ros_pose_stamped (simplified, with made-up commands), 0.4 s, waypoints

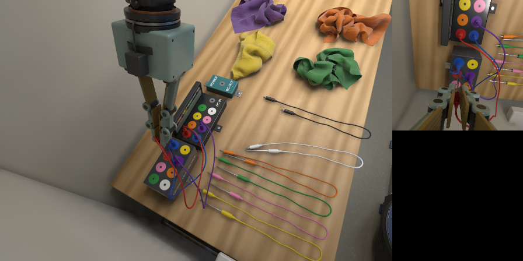R 1068 313 184, -2 41 -91, -100 -1 1, 10. Base. Camera 825 453 615, 34 -36 -87, -87 -47 -14
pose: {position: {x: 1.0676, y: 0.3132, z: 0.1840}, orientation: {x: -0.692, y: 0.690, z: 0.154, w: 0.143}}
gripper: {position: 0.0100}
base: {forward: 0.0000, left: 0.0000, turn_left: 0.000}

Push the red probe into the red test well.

pose: {position: {x: 1.0704, y: 0.3143, z: 0.1832}, orientation: {x: -0.691, y: 0.690, z: 0.154, w: 0.148}}
gripper: {position: 0.0002}
